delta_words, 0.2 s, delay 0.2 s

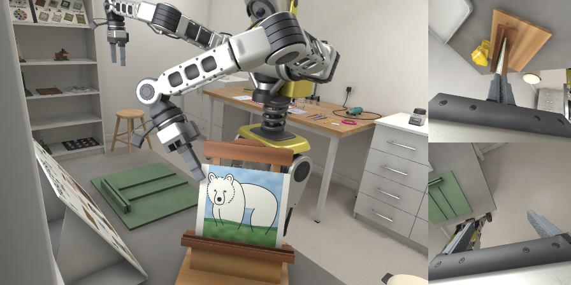R -387 136 1243, 0 100 0, -55 0 84, 110. L -15 296 578, 53 79 -31, 16 27 95, 3. Base. Camera 525, 2 35 94, 100 -5 0

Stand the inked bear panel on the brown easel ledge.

L right 0 tipaway 0 open 29
